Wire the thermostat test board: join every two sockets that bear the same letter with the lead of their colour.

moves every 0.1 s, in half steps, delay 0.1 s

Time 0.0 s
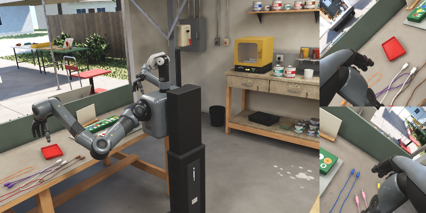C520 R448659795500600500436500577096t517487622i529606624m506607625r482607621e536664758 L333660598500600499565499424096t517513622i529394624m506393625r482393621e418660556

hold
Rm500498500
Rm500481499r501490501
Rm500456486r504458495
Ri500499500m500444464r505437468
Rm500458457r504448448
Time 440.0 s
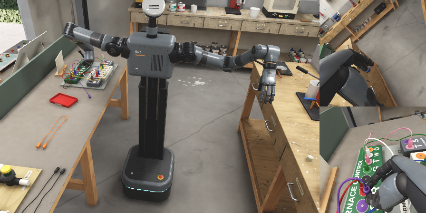C534 R349743736429569511532518593001t515533624i524558624m506545564r486543557e369640651 L643676543501600501513499599096t517513622i529394623m506393625r482393621e618676634

R492504497
R488504496498500499500
R488504496
R490504497
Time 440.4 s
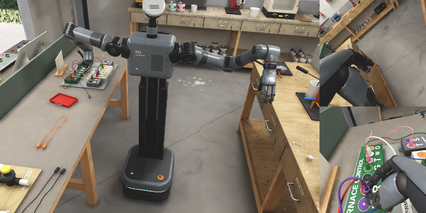C534 R347743735429570511532518593001t515533623i524558624m506545564r486543557e369640651 L643676543500600501513499599096t517513622i529394623m506393625r482393621e618676634

R492504497501500498500
R492504497
R491504496
R490506497498500499500
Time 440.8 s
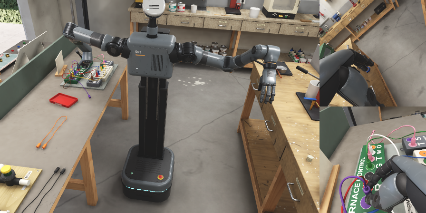C534 R345744734430570511532518593001t515533623i524558624m506545564r486543557e369640651 L643676543500600501513499599096t517513622i529394623m506393625r482393621e618676634

R490506497e502492507
R490504497e502494507
R491502498501500498500
R490506493
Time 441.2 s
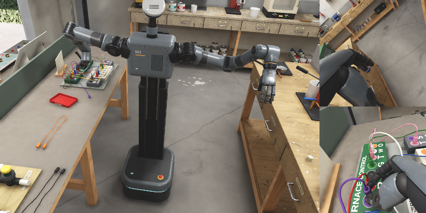C534 R343745734430571511532518593001t515533623i524558624m506545564r486543557e369639652 L643676543501600501513499599096t517513622i529394623m506393625r482393621e618676634

R491502496
R492506497
R496508499
R500508500
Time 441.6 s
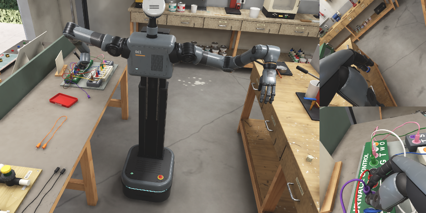C534 R342746733430571510532518593001t515533623i524558624m506545564r486543557e369640651 L643676543500600501513499599096t517513622i529394623m506393625r482393621e618676634

R500508500
R500506500
R500506500
R500506500
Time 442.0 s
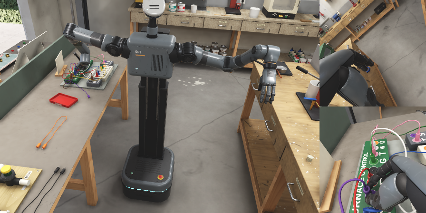C534 R342748733430571510532518593001t515533623i524558624m506545564r486543557e369641652 L643676543500600501513499599096t517513622i529394623m506393625r482393621e618676634

R500500500t502509497i499491497
Rt502508498i499492498
hold
hold
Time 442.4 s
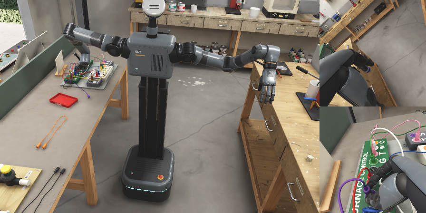C534 R342748733430571510532518593001t515534623i524558625m506545564r486543557e369641652 L643676543501600501513499599096t517513622i529394623m506393625r482393621e618676634

Rt502509498i499491497
hold
hold
hold
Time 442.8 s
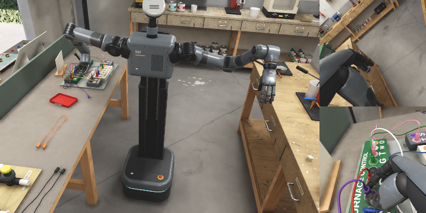C534 R342748733430571510532518593001t515534623i524558625m506545564r486543557e369641652 L643676543500600501513499599096t517513622i529394623m506393625r482393621e618676634

hold
R500502500
R498504499
R497506500
R499506502
